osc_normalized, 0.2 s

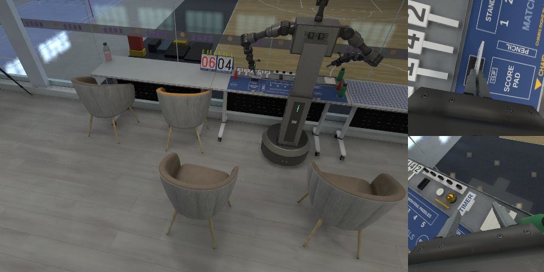R 419 -311 961, 53 47 -71, 67 -75 0, 72. L 297 461 834, 0 -41 -91, -100 0 0, 4. Base. Camera -2401 427 2269, 72 17 -67, 22 -97 0

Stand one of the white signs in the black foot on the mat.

[0.000, 0.000, 0.000, 0.000, 0.000, 0.000, -0.31, 0.000, -0.018, -0.013, 0.000, 0.000, 0.000, 1.00, 0.000, 0.000, 0.000]
